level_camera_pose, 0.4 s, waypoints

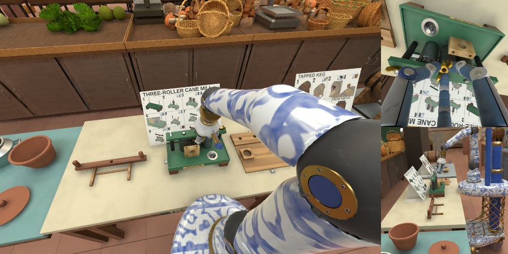R 53 507 402, -5 97 26, -99 -8 11, 11, tips 0 -15 147, 12 7 147, -10 5 146. Base. Head -5 48. Camera 722, 0 74 67, 100 0 0
R513627350495597526401492511011t500500500i500500500m500500500 B500500500 E500500

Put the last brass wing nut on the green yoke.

R484621359498600507403499475000t500509496i490492494m510494494
